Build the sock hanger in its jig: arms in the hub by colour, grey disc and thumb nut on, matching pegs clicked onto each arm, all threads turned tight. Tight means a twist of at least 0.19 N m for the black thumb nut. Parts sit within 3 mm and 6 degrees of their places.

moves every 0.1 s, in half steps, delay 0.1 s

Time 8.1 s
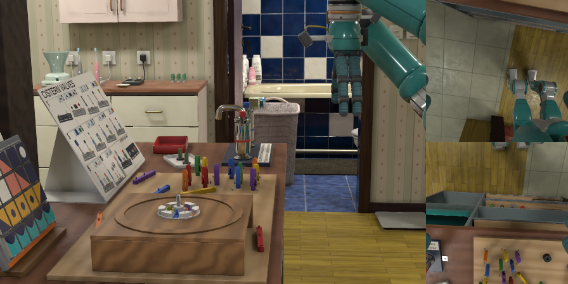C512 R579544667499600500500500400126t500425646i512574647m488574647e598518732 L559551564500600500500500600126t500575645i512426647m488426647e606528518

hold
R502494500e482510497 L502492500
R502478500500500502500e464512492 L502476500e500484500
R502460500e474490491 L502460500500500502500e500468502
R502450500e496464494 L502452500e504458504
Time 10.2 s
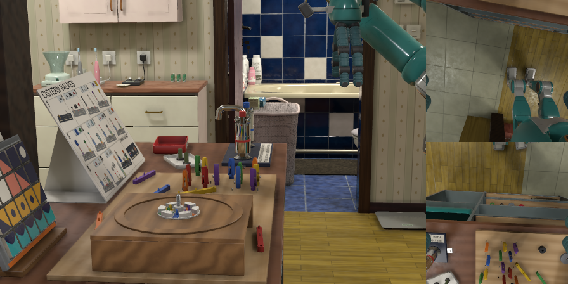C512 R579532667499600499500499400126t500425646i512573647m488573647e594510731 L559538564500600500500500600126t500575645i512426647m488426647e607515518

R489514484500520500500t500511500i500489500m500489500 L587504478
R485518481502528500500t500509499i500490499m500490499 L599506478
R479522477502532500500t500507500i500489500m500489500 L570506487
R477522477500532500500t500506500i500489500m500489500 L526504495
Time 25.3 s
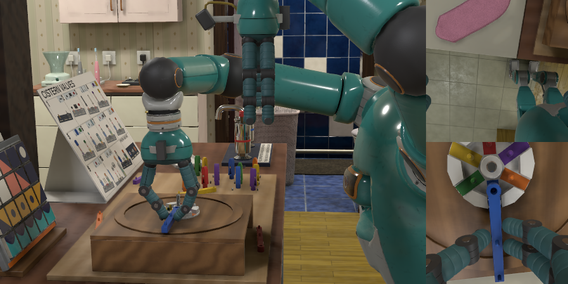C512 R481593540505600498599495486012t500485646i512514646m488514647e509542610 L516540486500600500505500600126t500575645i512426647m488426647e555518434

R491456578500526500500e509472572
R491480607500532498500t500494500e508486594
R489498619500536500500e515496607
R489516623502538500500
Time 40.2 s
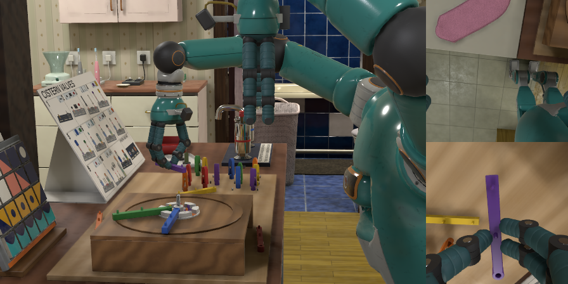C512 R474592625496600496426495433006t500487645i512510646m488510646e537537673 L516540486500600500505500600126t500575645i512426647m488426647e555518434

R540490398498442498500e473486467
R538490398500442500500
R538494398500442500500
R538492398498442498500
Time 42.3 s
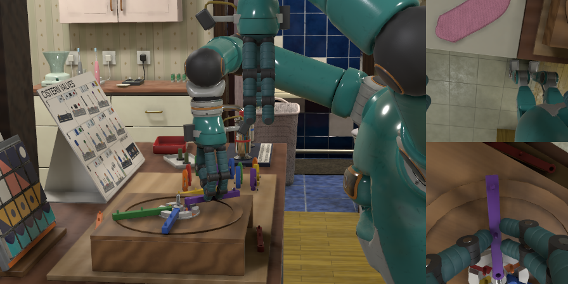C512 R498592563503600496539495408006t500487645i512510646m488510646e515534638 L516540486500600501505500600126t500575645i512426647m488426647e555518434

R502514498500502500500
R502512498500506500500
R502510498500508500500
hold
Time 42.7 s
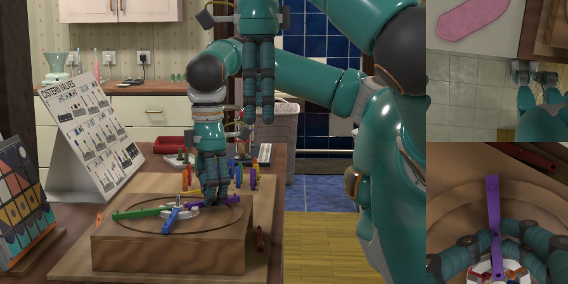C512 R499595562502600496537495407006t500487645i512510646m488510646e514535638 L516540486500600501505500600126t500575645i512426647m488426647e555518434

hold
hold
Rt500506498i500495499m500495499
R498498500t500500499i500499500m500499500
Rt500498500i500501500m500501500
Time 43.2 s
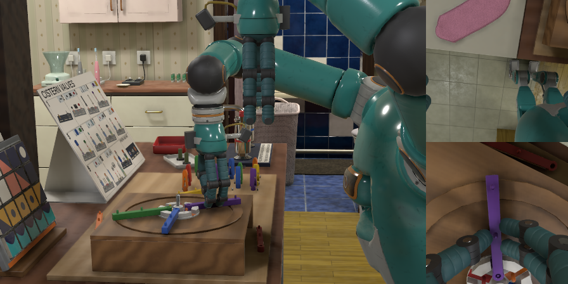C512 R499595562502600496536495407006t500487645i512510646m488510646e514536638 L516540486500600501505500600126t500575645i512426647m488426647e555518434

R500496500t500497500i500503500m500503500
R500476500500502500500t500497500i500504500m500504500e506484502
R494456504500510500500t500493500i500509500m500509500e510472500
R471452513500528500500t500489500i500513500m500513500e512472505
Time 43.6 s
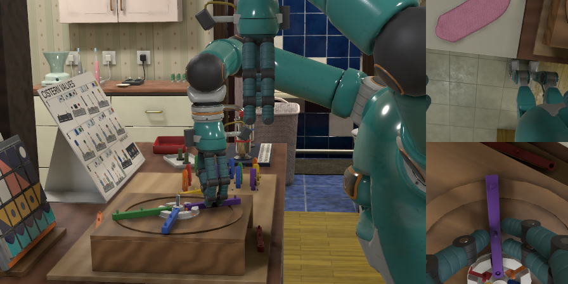C512 R499593562502600496535495407012t500484645i512513647m488513647e515534638 L516540486500600500505500600126t500575645i512426647m488426647e555518434

R447458522500546500500
R429474531500560500500i500507500m500507500
R422486537500566502500
R418496538500568502500
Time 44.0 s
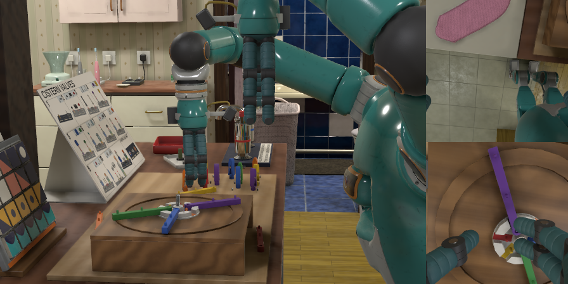C512 R489585567501600495505495400035t500473645i512525647m488525647e517530639 L516540486500600500505500600126t500575645i512426647m488426647e555518434

R416502538500568502500i500501500m500501500e498500494
R418510538500566500500e496504490
R417512536500566502500e491506482
R417518536502566502500
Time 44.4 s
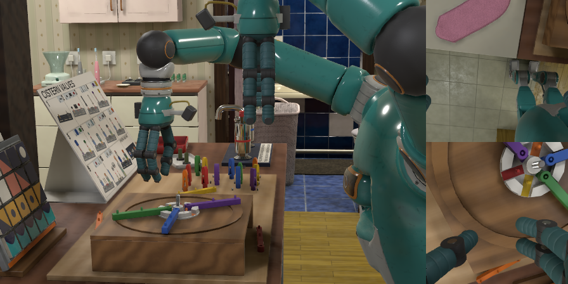C512 R471585575499600495456495410037t500473645i512526647m488526647e516531638 L516540486500600500505500600126t500575645i512426647m488426647e555518434

R417522536500568502500
R421532535500566502500
R421536535502566502500
R427548531502564502500
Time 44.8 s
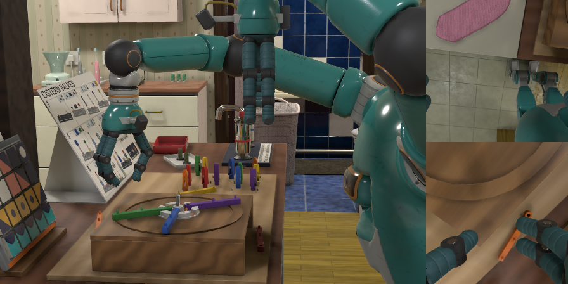C512 R453590583497600496418495443037t500473645i512526647m488526647e513535632 L516540486500600500505500600126t500575645i512426647m488426647e555518434

R435558527500560502500
R455556520500544504500
R476546511502528502500e495520482
R492526504500514502500
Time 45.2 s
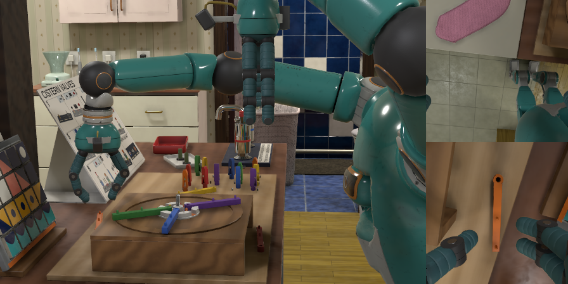C512 R439601588495600499402495481037t500473645i512526647m488526647e509544624 L516540486500600500505500600126t500575645i512426647m488426647e555518434

hold
hold
hold
R500510506t500503501i500496500m500496500
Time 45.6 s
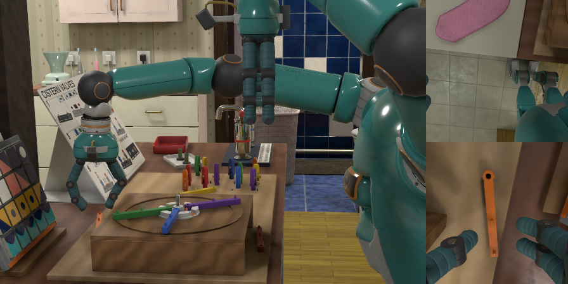C512 R438604589495600499401494488037t500473645i512526647m488526647e509545623 L516540486500600501505500600126t500575645i512426647m488426647e555518434

R501522512t500504500i500495500m500495500
R503528516500498500500t500505500i500495500m500495500
R501530516t500505500i500495500m500495500
R500524510t500505500i500495500m500495500
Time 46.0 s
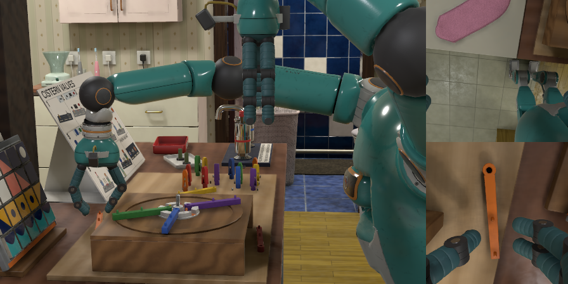C512 R439608591494600499401494487029t500476645i512522647m488522647e509546626 L516540486500600501505500600126t500575645i512426647m488426647e555518434

R500518502t500505500i500495500m500495500
R500510500t500505500i500495500m500495500
Rt500505500i500495500m500495500
R500502500t500505500i500495500m500495500
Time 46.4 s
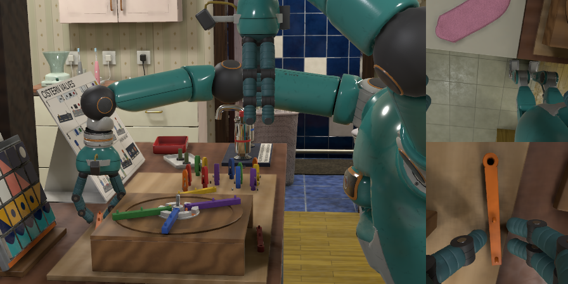C512 R439612592494600499401494487018t500482645i512517647m488517647e509548627 L516540486500600501505499600126t500575645i512426647m488426647e555518434

Rt500505500i500495500m500495500
Rt500505500i500495500m500495500
Rt500499500i500497500m500499500
Rt500504498i500496498m500496498
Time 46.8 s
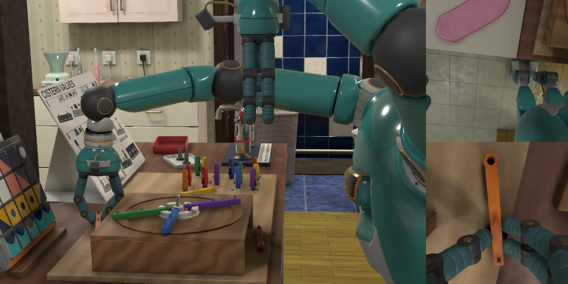C512 R439612592494600499401494487008t500487646i512512647m488512647e509549627 L516540486500600501505500600126t500575645i512426647m488426647e555518434

R500498500t500510495i500493496m500492496
R500494500t500514494i500491496m500490496
R500484500
R500472500
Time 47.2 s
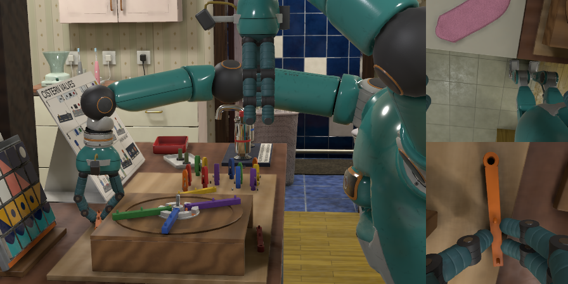C512 R439612592494600499401494487006t500488645i512511646m488511646e509548627 L516540486500600500505500600126t500575645i512426647m488426647e555518434

R500462500
R500462500i500491496
R500466500
R500480500
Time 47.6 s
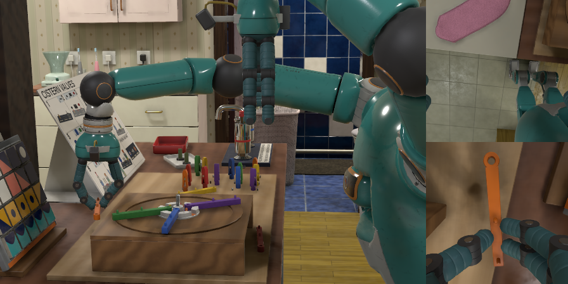C512 R439604592494600499401494487006t500488645i512511646m488511646e509545627 L516540486500600501505500600126t500575645i512426647m488426647e555518434

hold
R500500500
hold
R500496500502496500500
R504474498500482500500
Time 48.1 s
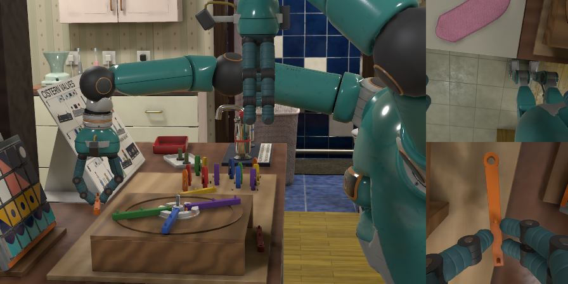C512 R439602592494600499401494486006t500488645i512511646m488511646e509544626 L516540486500600500505500600126t500575645i512426647m488426647e555518434

R510452492500462498500
R523446481500438498500e510468506
R539454470500422500500e509468518
R546464464500414500500e513472523
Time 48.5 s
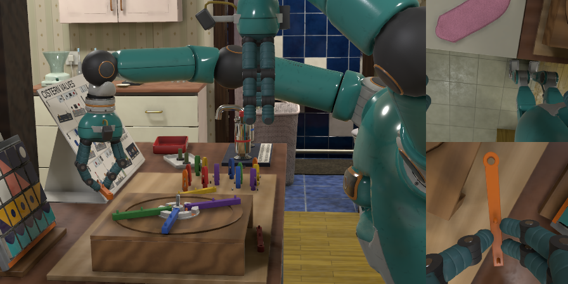C512 R442593589495600498412495453006t500488645i512511646m488511646e510540626 L516540486500600501505500600126t500575645i512426647m488426647e555518434

R550476460500412498500e509484518
R552480458500410498500e507488514
R552484460500412498500e502492508
R550486460500412498500e504494506
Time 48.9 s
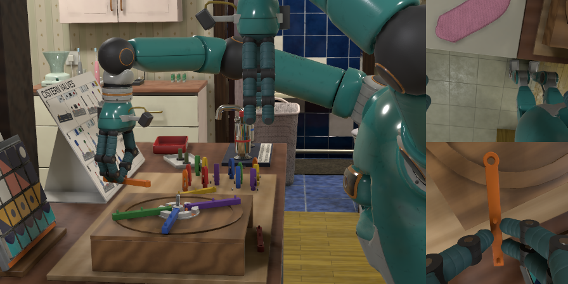C512 R453588581497600496459495409006t500488645i512511646m488511646e512536631 L516540486500600501505500600126t500575645i512426647m488426647e555518434

R552488458498410498500e502494502
R552486458500412498500
R552488460500412498500
R550490458500410498500
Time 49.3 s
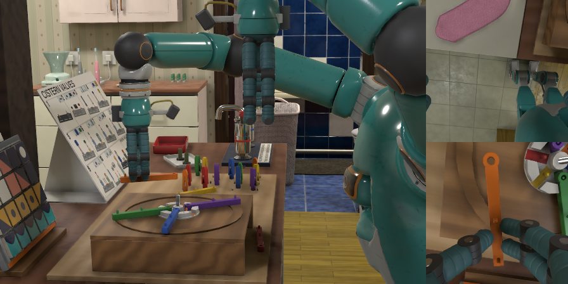C512 R465585572501600495523495403006t500488645i512511646m488511646e513534631 L516540486500600500505500600126t500575645i512426647m488426647e555518434

R550492458500410498500e497498484
R552492458500412498500e499492482
R552490460500412498500
R552492458500412498500
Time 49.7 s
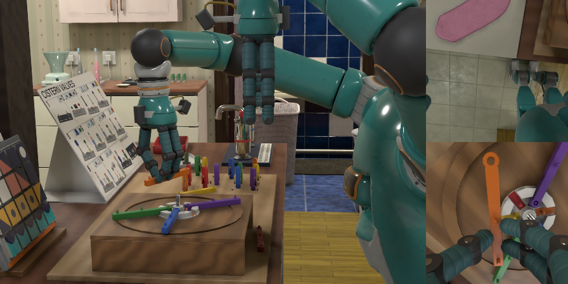C512 R476583563504600497578495438006t500488645i512511646m488511646e513534629 L516540486500600500505500600126t500575645i512426647m488426647e555518434

R552494458500412498500
R552496458500412498500e497500474
R552496458500410500500e499498472
R552498458500410500500e497502470
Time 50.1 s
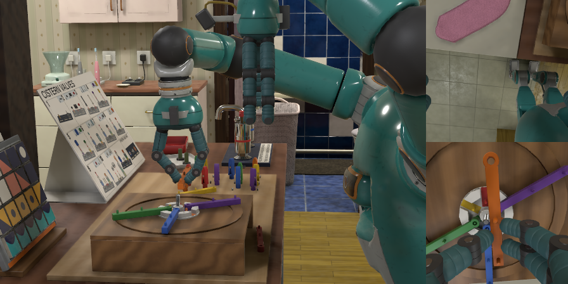C512 R487581554505600501600495499006t500488645i512511646m488511646e511534623 L516539486500600500505500600126t500575645i512426647m488426647e555518434

R552506458500412498500e497506470
R550518460500414498500e495512468
R544530464500418498500e493522474
R527544477498436500500e491530484
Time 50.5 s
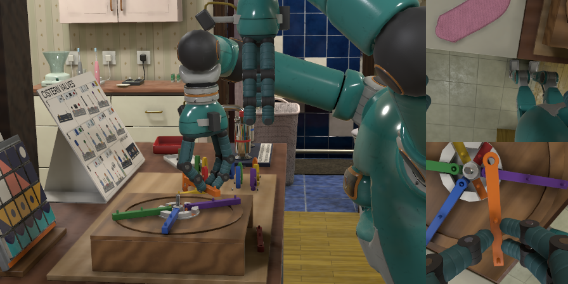C512 R498584545504600504580495560006t500488645i512511646m488511646e511536617 L516540486500600501505500600126t500575645i512426647m488426647e555518434

R512550491498458500500e492528494
R502534500500480500500
hold
hold
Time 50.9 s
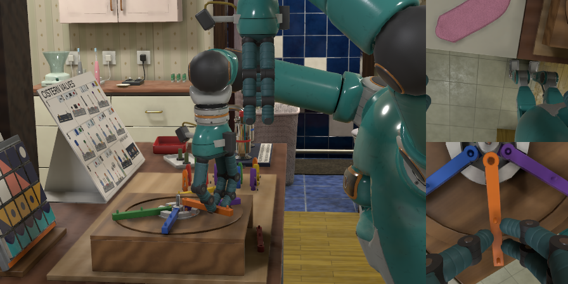C512 R501592543502600505561495579006t500488645i512511646m488511646e509541615 L516540486500600500505500600126t500575645i512426647m488426647e555518434

R500500500500500500500
R500500500
R500498500
R500488500
R498476500
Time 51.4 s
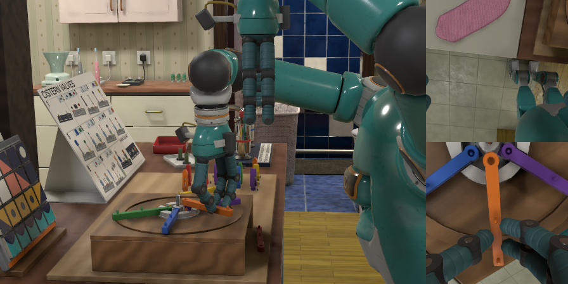C512 R501591543502600505561495579006t500488645i512511646m488511646e509541615 L516540486500600500505500600126t500575645i512426647m488426647e555518434

R492472506
R485474513
R471480521
R465488528
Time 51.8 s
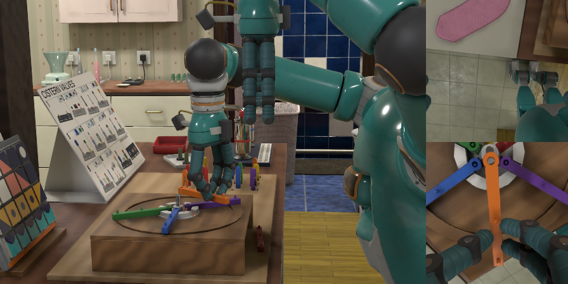C512 R499586545502600505561495579006t500488645i512511646m488511646e510539615 L516540486500600501505500600126t500575645i512426647m488426647e555518434

R475494521
hold
hold
hold
R517504485
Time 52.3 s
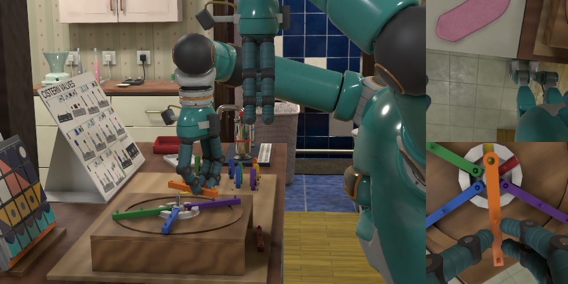C512 R494585548502600505561495579006t500488645i512511646m488511646e510538618 L516540486500600501505500600126t500575645i512426647m488426647e555518434

R535510472
R535518474
R523524483
R510528492e498508494
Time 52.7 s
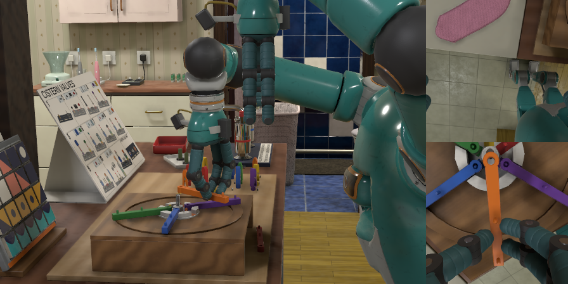C512 R500587544502600505561495579006t500488645i512511646m488511646e510539615 L516540486500600501505499600126t500575645i512426647m488426647e555518434

R502526498
R500516500
hold
hold
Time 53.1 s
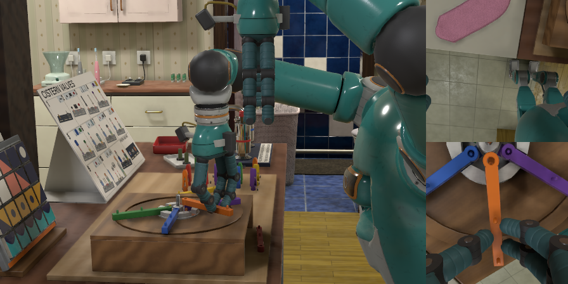C512 R501592543502600505561495579006t500488645i512511646m488511646e509541615 L516540486500600500505500600126t500575645i512426647m488426647e555518434

hold
R502502500
R502504500498498498500
R502504500
R500506500
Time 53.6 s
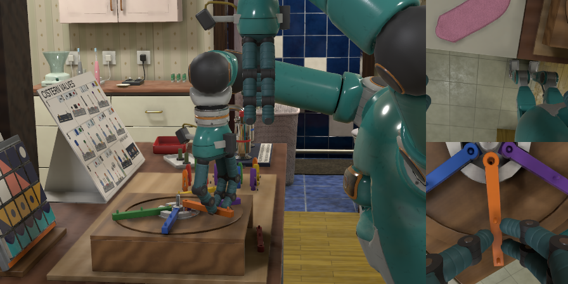C512 R501592543503600504560495580006t500488645i512511646m488511646e509542615 L516540486500600500505500600126t500575645i512426647m488426647e555518434

R500510500
R500512498500502500500
R498512498500504500500
R496510496500508500500
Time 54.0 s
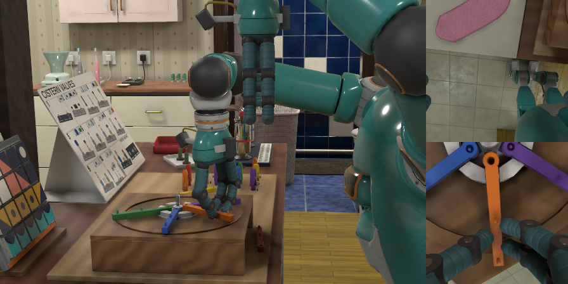C512 R501594543503600504561495579006t500488645i512511646m488511646e509543615 L516540486500600500505500600126t500575645i512426647m488426647e555518434

R498506498
hold
hold
R500500500t500506497i500496498m500495498
Rt500501500i500499500m500499500
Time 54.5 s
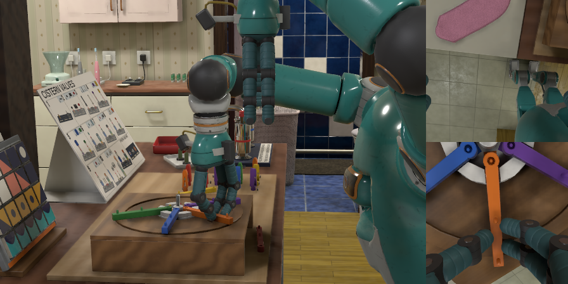C512 R501595543503600503563495577006t500488645i512511646m488511646e508543615 L516540486500600500505500600126t500575645i512426647m488426647e555518434

Rt500498500i500501500m500502500
R500496500t500497500i500503500m500503500
R498476502500502500500t500496500i500504500m500504500
R496456510500508500500t500492500i500508500m500508500
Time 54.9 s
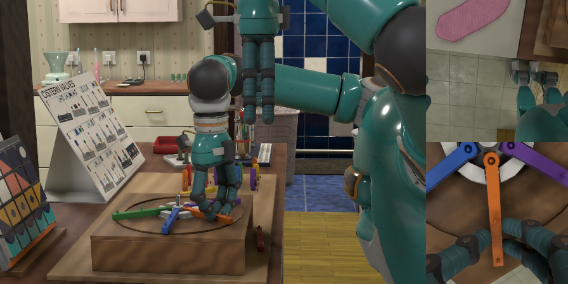C512 R501595543503600504563495577010t500486645i512513647m488513647e509543615 L516540486500600500505500600126t500575645i512426647m488426647e555518434

R492456540500526500500t500488500i500512500m500512500e508472538
R485472573500542500500e509478570
R482488597500552500500i500507500e514490589
R481498605502558500500m500503500e518498597
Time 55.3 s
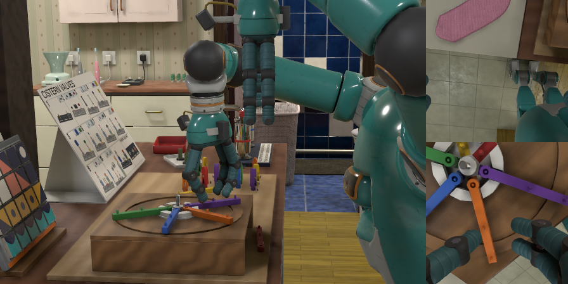C512 R499587551504600503576495565032t500475645i512523647m488523647e510539623 L516540486500600501505499600126t500575645i512426647m488426647e555518434

R479506609502560500500e524502597
R479510607500560500500e530506597
R479514607500560500500e536504591
R479516607500560500500
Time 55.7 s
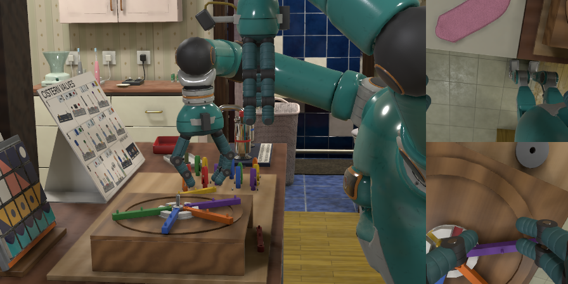C512 R494588574504600501596495526037t500473645i512526647m488526647e515539644 L516540486500600501505499600126t500575645i512426647m488426647e555518434

R479520607502560500500
R479520607502558500500
R479522607500558500500
R481524607500560500500e553506564
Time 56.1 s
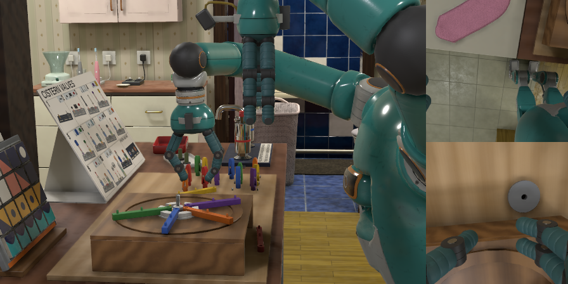C512 R490592597505600499598495482037t500473645i512526647m488526647e525541662 L516540486500600501505499600126t500575645i512426647m488426647e555518434

R481526607502560500500e550504554
R479526605500560500500e548508548
R479530605500558500500e546508542
R480532601500556500500
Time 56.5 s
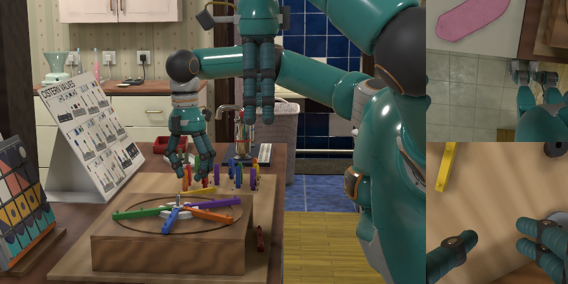C512 R485597620504600497581495441037t500473645i512526647m488526647e536543675 L516540486500600501505499600126t500575645i512426647m488426647e555518434

R485534581502546500500
R490530554502534500500
R493518526500518500500
hold
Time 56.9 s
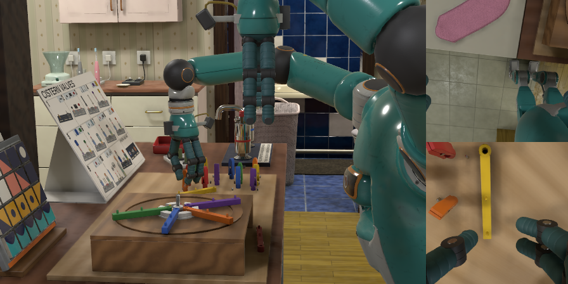C512 R482604637503600496556495417037t500473645i512526647m488526647e543545680 L516540486500600501505500600126t500575645i512426647m488426647e555518434

R500500500
hold
R500500500t500504500i500496500m500496500
R498510500i500495500m500495500
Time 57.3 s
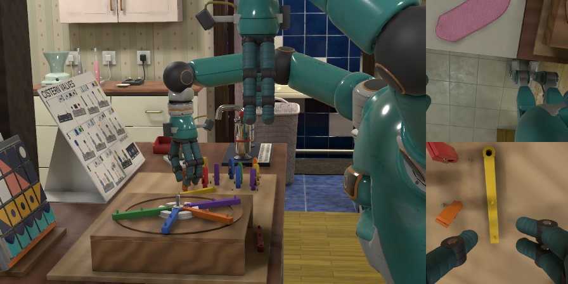C512 R481605638503600495553494416037t500473645i512526647m488526647e544545681 L516540486500600501505500600126t500575645i512426647m488426647e555518434

R498520498t500505500i500495500m500495500
R496528498t500504500i500495500m500495500
R496530498t500504500i500495500m500495500
R498526500t500504500i500495500m500495500
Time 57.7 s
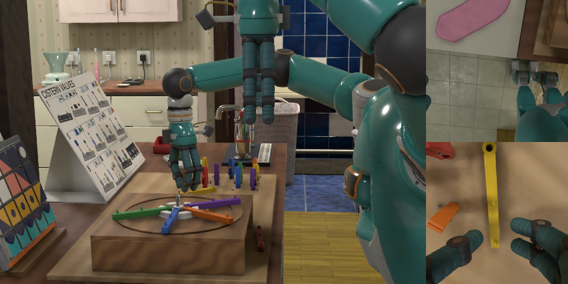C512 R481609638503600495554494416025t500478645i512520647m488520647e543547681 L516540486500600500505500600126t500575645i512426647m488426647e555518434

R500518500t500504500i500495500m500495500
R500510500t500504500i500495500m500495500
Rt500504500i500495500m500495500
Rt500504500i500495500m500495500
